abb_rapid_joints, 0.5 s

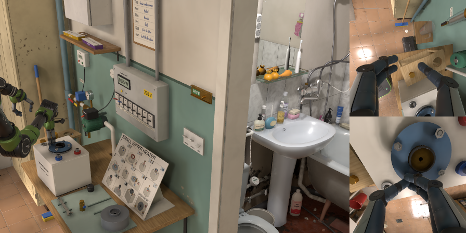R joints -35 21 81 23 -70 143, 524 137 238, -1 -1 -100, -34 -94 1, 0, tips 0 -5 142, 12 1 143, -12 6 145. L joints 33 6 111 37 -75 121, 550 440 321, 31 14 -94, 87 -44 22, 42, tips 0 30 146, 12 -28 146, -12 -29 147. Torso joints 841. Base. Camera -408 -1610 1207, 68 62 -40, 67 -74 1
T_ROB_R: MoveAbsJ [-34.8,20.9,81.4,23.1,-70.3,143.1], vmax, fine, tool0;
T_ROB_R: g_MoveTo 0.0;
T_ROB_R: Set_thumb [0.0,-5.0,141.7];
T_ROB_R: Set_index [11.5,1.0,143.0];
T_ROB_R: Set_middle [-11.5,5.9,145.1];
T_ROB_L: MoveAbsJ [32.8,6.2,110.9,36.7,-75.3,120.7], vmax, fine, tool0;
T_ROB_L: g_MoveTo 41.6;
T_ROB_L: Set_thumb [0.0,30.0,145.6];
T_ROB_L: Set_index [11.5,-28.5,146.4];
T_ROB_L: Set_middle [-11.5,-28.9,146.6];
Set_torso [841.3];
Set_base [0.0,0.0,0.0];

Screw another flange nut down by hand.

T_ROB_R: MoveAbsJ [-36.0,19.4,83.8,16.3,-66.2,155.1], vmax, fine, tool0;
T_ROB_R: g_MoveTo 12.5;
T_ROB_R: Set_thumb [0.0,-16.1,145.3];
T_ROB_R: Set_index [11.5,13.4,146.2];
T_ROB_R: Set_middle [-11.5,15.7,146.2];
T_ROB_L: MoveAbsJ [32.8,6.2,110.9,36.8,-75.3,120.7], vmax, fine, tool0;
T_ROB_L: g_MoveTo 42.0;
T_ROB_L: Set_thumb [0.0,29.9,145.0];
T_ROB_L: Set_index [11.5,-28.7,146.4];
T_ROB_L: Set_middle [-11.5,-29.0,146.7];
Set_base [0.1,0.0,0.0];
